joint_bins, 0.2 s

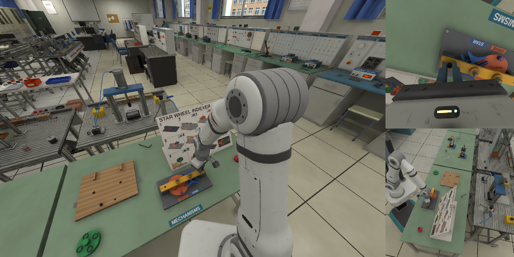R joints -26 19 132 0 29 -29, 403 168 79, 0 0 -100, -82 57 0, 12. Torso joints 474. Base. Camera 8 161 715, 75 10 -65, 13 -99 0

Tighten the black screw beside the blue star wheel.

128 128 128 127 128 209 0 128 128 128 128
